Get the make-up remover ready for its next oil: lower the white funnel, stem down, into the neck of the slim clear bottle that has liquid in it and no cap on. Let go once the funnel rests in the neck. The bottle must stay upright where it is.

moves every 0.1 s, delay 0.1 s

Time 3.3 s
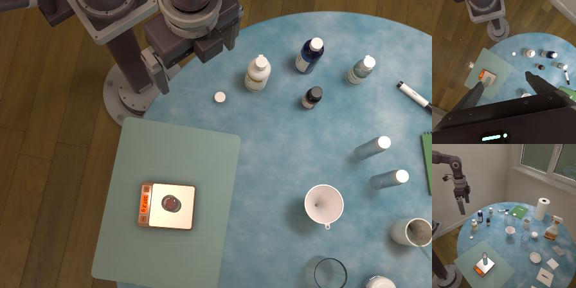C579 R496658313499600498581502559110e457586363

hold
R503503498499504499500
R509508495498509497500
R516516491496517494500
R522522486495524492500
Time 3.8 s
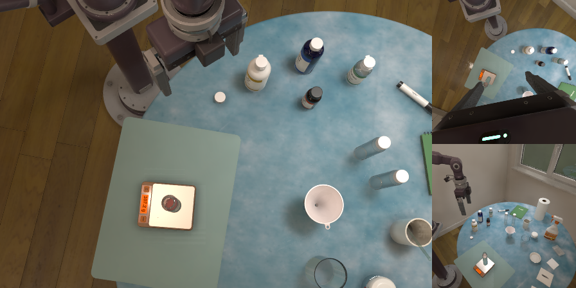C579 R499661311502600495587500549110e458586362

R526526484495530489500
R529528482495533487500
R530529482496534485500
R530528482498534484500
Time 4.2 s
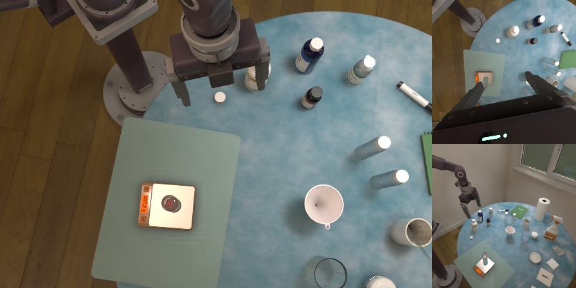C579 R511674303515598484599485502110e462587359

R529527483500533483500
R529527483501534482500
R527526484502533482500
R526526484503533482500
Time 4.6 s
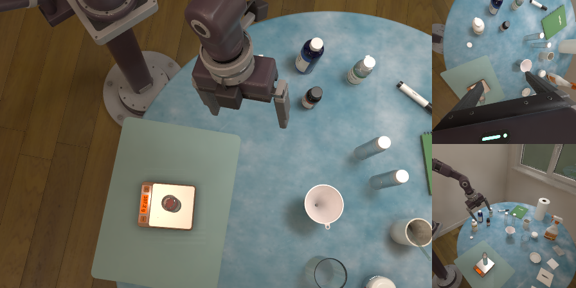C579 R522684297528593476584464459110e468589354

R525525485504532482500
R525525485505532481500
R524524485506532480500
R523523485507531480500
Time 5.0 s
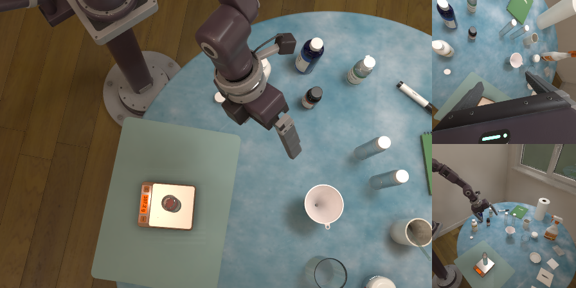C579 R532694290539586467547451426110e479593350

R522523485508531481500
R522523485509531480500
R521523486509530480500
R520523486509530479500
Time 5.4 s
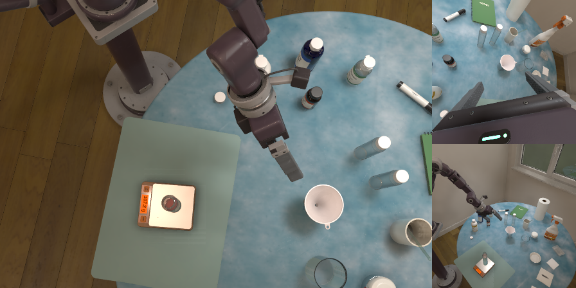C579 R539702285545580460504453412110e489600343

R521523486509530479500
R520522486509529478500e515523472
R519523486509528478500e512525469
R518523486509528477500e511528468
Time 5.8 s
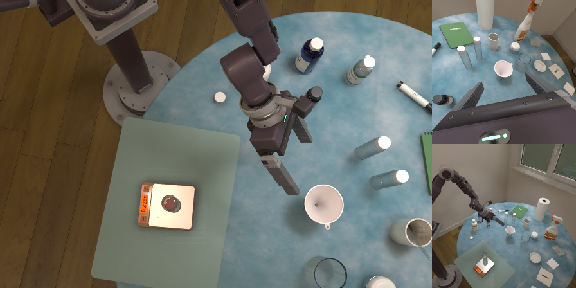C579 R547712280549571450457469415110e495609333

R517523486510528477500e512531469
R516523487510527476500
R515525487507520481500
R514526489504511489500
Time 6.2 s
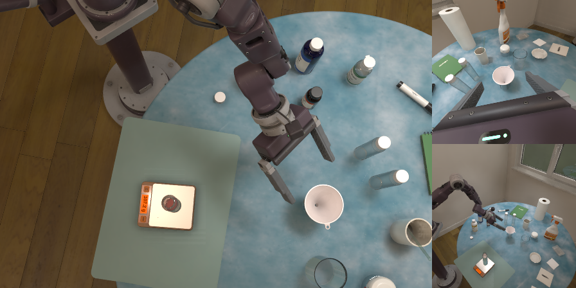C579 R554721274549563440425496434110e500621322

R511522491
R507513495
R503505498
hold
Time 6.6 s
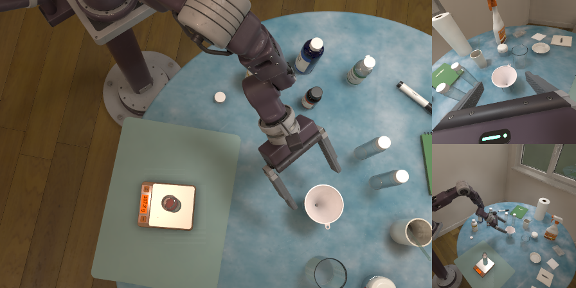C579 R556727272549562439422500437110e503628319

hold
R505508495
R510516490
R515523484500500499500
R517525480
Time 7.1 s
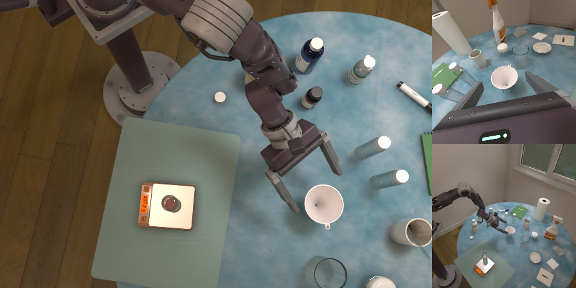C579 R560732268550562439422500437110e505634317

R517523479
R515519483
R511514487
R508510490
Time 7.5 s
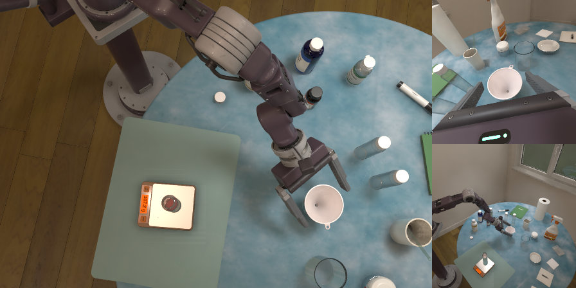C579 R565740262550561439422500437110e509644315

R505506495
hold
R500500500
R500500500500500500460
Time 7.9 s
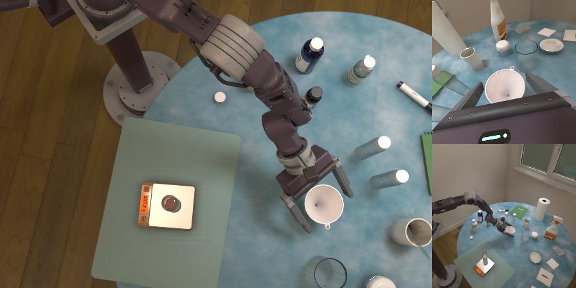C579 R567742260550561439423500437110e509646315

R500500500500500500460
R500500500500500500460
hold
R500500500500500500460
R500500500500500500490
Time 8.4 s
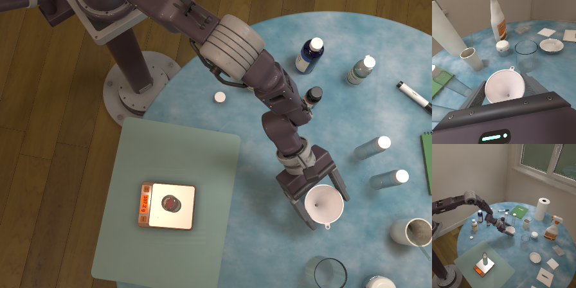C579 R567742260550561439422500437082e509646315

R500500500500500500490
R500500500500500500490
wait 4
R500490500
R500478500
R499464500500503500500
R498455499500505500500
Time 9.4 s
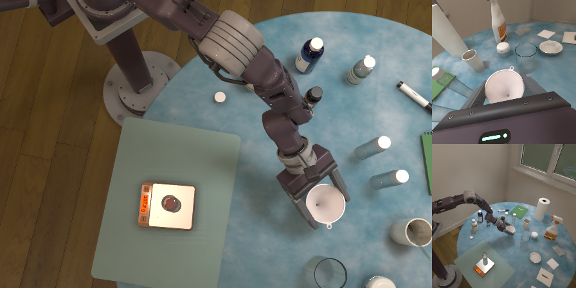C579 R567734260550561438422500438082e509639317

R492448500501508501500e496458526
R484446501501509501500e491456528
R471451502501509500500e485456525
R460459502500509500500e479460520
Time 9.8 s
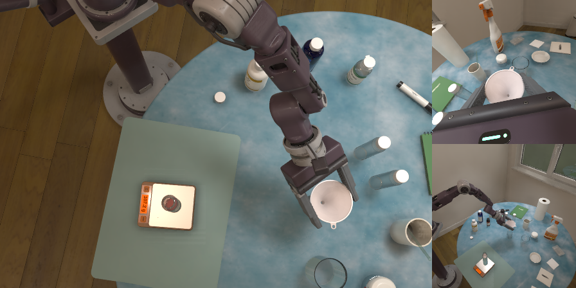C579 R563716260543562435416501445082e505622327

R450469503500509501500
R444477503500510501500
R441485504500510501500
R439491503500510500500
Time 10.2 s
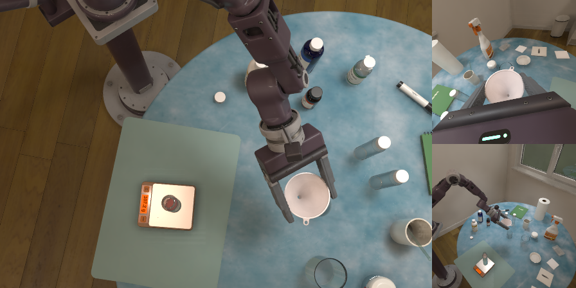C579 R543704262535562430411501455082e495609331

R438495504500510500500
R437498504500510500500
R438500505500510501500
R438502504500510501500
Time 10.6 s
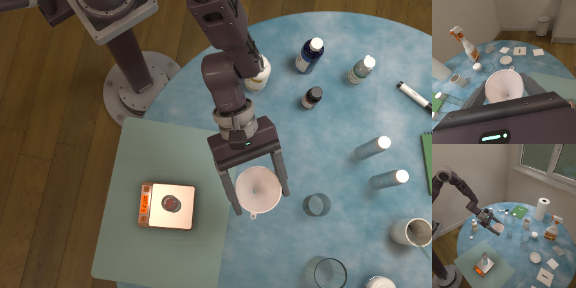C579 R519702264527562426406501467082e485603331

R438502504499509500500
R440502504499509500500
R450502504499508500500
R463501503500507500500
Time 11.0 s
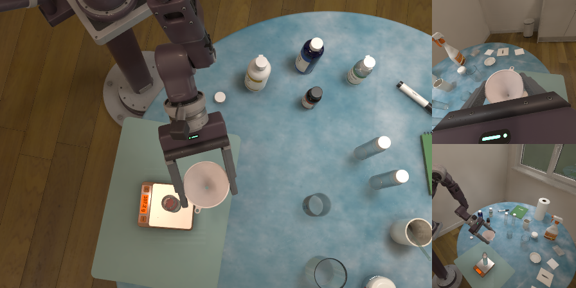C579 R496702266518561423402501478082e477601329

R477501501
R488501500
R495501500
hold
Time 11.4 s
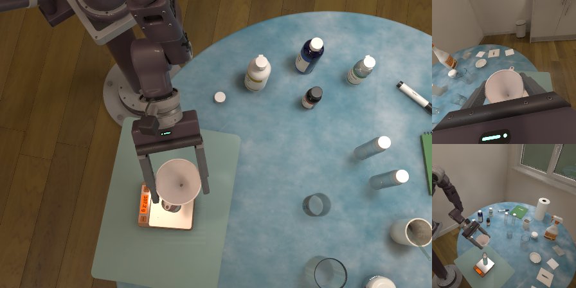C579 R487703267515561422402502482082e475601328

hold
R495499494499500501500
R490499488e490501492
R488500484
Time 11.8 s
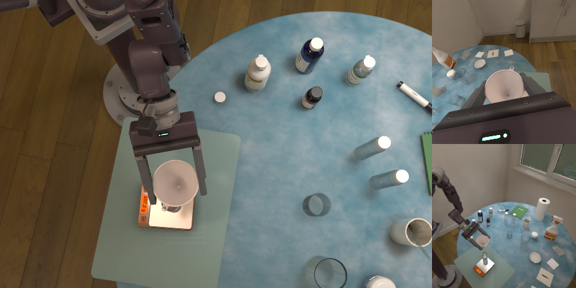C579 R485702264514561422402500482082e474601327

R488500485499500500500
R490502487
R491505490
R494509493
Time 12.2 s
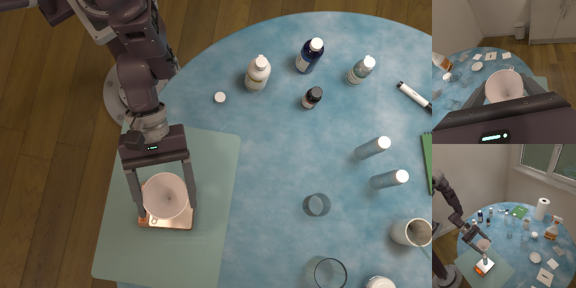C579 R481704259514560422402500482082e470602323

R497511497
R499512499
R500512500
R500512500
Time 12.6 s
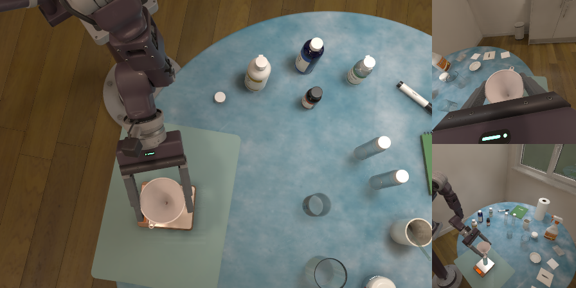C579 R481709258514560421402500482082e471606318

R500511500
R500510500
R500508500
hold
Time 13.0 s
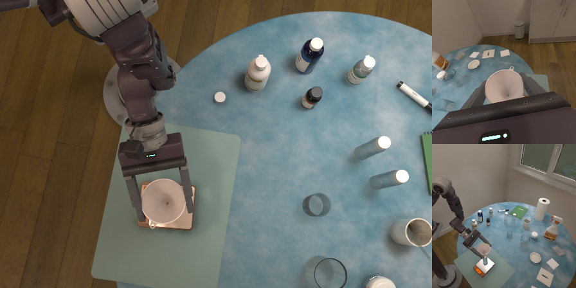C579 R481712258514560421402500482082e472610314

hold
hold
R500501500500500501528
hold
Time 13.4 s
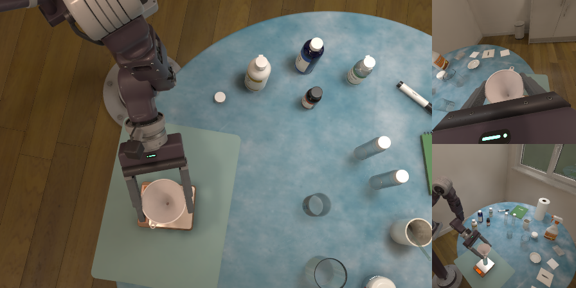C579 R481712258514560421402500482082e472610314

hold
R500501500
hold
hold
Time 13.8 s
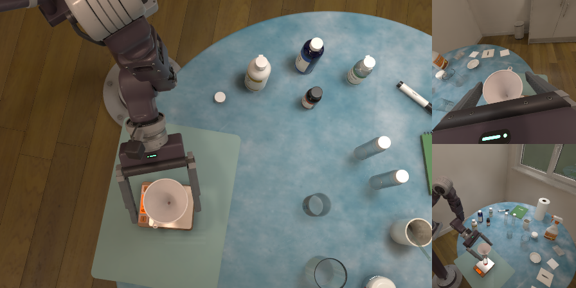C579 R481712258514560421402500482110e473610314

R500499501
R500491503
R499481506
R498469509
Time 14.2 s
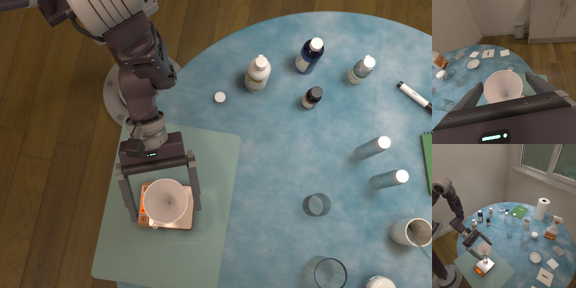C579 R480708260514560421402500482110e472607318

R497462513
R497457517
R497459518
R497465517
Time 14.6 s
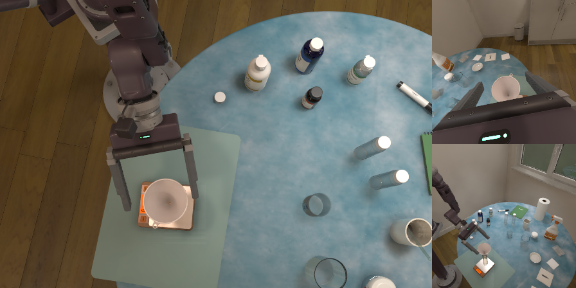C579 R479691267514560421402500482110e466594336

R497474514
R499486508
R500494503
R500499500
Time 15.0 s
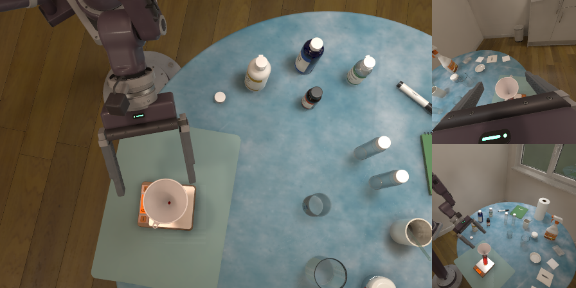C579 R479686270514560421402500482110e463590347

hold
hold
hold
hold
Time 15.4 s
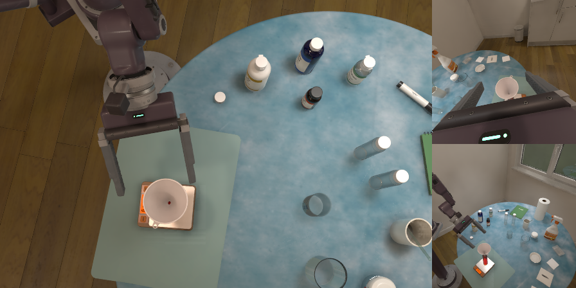C579 R479686270514560421402500482110e463590347

hold
hold
hold
hold
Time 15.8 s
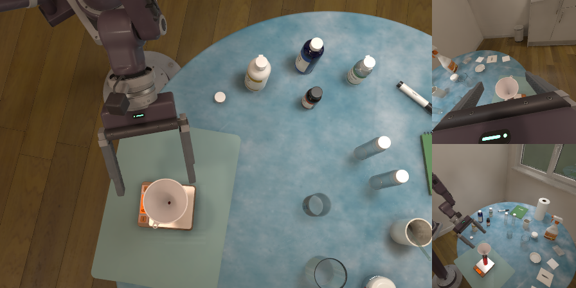C579 R479686270514560421402500482110e463590347

hold
hold
hold
hold
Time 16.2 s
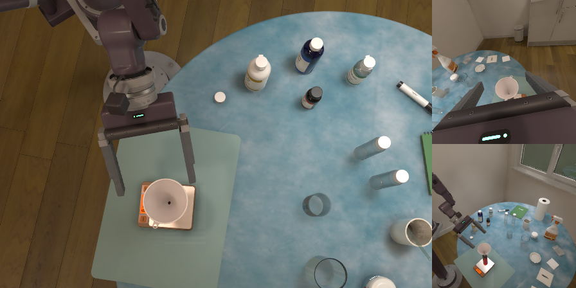C579 R479686270514560421402500482110e463590347

hold
hold
hold
hold
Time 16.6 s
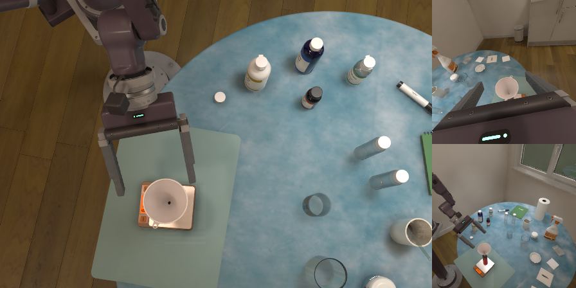C579 R479686270514560421402500482110e463590347

hold
hold
hold
hold
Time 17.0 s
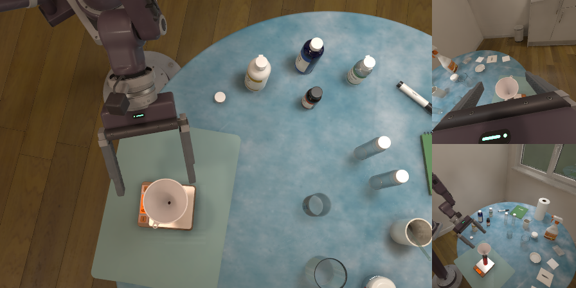C579 R479686270514560421402500482110e463590347

hold
hold
hold
hold
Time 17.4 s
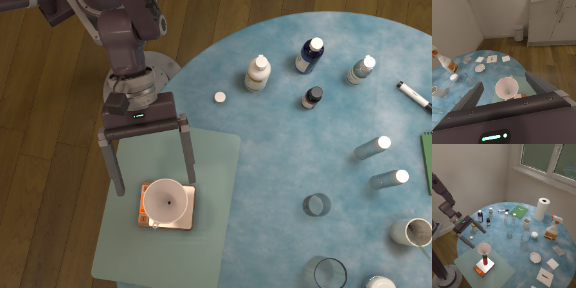C579 R479686270514560421402500482110e463590347

hold
hold
hold
hold
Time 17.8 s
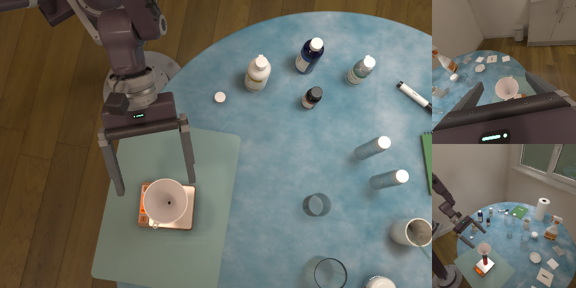C579 R479686270514560421402500482110e463590347

hold
hold
hold
hold
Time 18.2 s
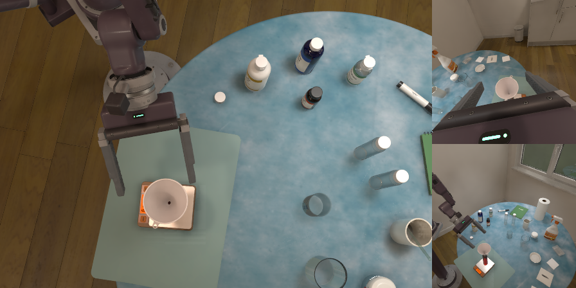C579 R479686270514560421402500482110e463590347

hold
hold
hold
hold
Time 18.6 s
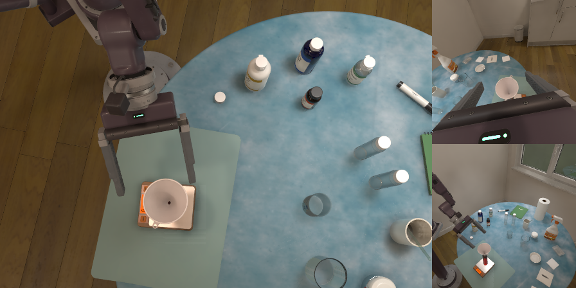C579 R479686270514560421402500482110e463590347

hold
hold
hold
hold
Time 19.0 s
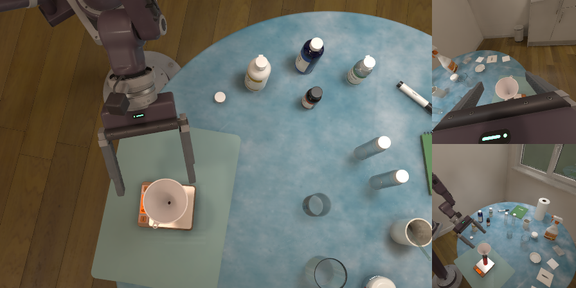C579 R479686270514560421402500482110e463590347

hold
hold
hold
hold
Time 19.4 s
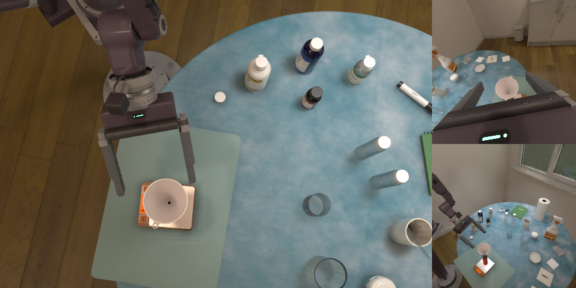C579 R479686270514560421402500482110e463590347

done
